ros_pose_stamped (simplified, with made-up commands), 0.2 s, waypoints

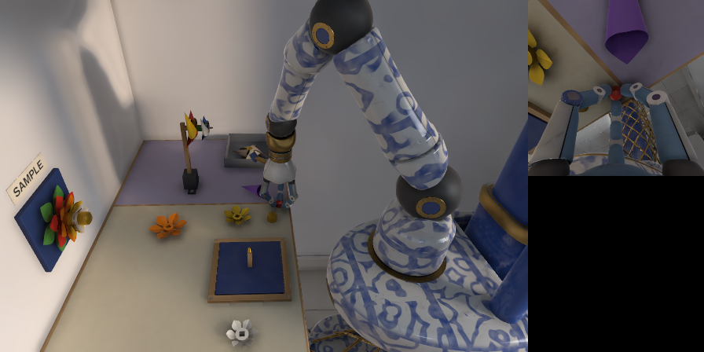R 294 -273 18, -1 0 -100, -96 -28 1, 18, tips 0 -17 147, 14 8 147, -16 9 147. Base. Camera 413 467 660, -8 -80 -59, -100 10 0
pose: {position: {x: 0.2942, y: -0.2730, z: 0.0181}, orientation: {x: 0.799, y: -0.602, z: -0.005, w: 0.002}}
gripper: {position: 0.0183}
thumb: {thumb_x: 0.0000, thumb_y: -0.0165, thumb_z: 0.1468}
index: {index_x: 0.0141, index_y: 0.0081, index_z: 0.1472}
middle: {middle_x: -0.0160, middle_y: 0.0093, middle_z: 0.1466}
base: {forward: 0.0000, left: 0.0000, turn_left: 0.000}

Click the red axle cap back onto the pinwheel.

gripper: {position: 0.0126}
thumb: {thumb_x: 0.0000, thumb_y: -0.0155, thumb_z: 0.1468}
index: {index_x: 0.0131, index_y: 0.0071, index_z: 0.1462}
middle: {middle_x: -0.0120, middle_y: 0.0063, middle_z: 0.1467}
base: {forward: 0.0000, left: -0.0002, turn_left: 0.000}
